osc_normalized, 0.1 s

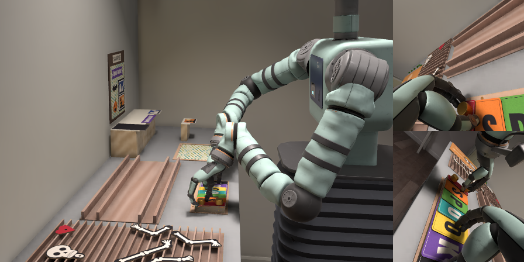R 364 -60 16, 3 6 -100, 40 92 7, 60, tips 13 4 104, 20 76 105, 5 77 105. L 390 106 29, 1 -1 -100, -80 -60 0, 28, tips 22 -19 105, 20 -60 105, 6 -60 105. Base. Camera 317 1202 505, 8 -97 -25, -100 -9 2

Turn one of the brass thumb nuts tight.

[0.000, 0.000, 0.000, 0.000, 0.000, 0.000, -0.56, 0.000, 0.000, 0.000, 0.000, 0.000, 0.000, 0.000, 0.000, 0.000, 0.000, 0.000, 0.000, 0.000, 0.000, 0.000, 0.26, -0.041, -0.002, 0.001, 0.000, 0.000, 0.000, 0.000, 0.000, 0.000, 0.000, 0.000, 0.000]
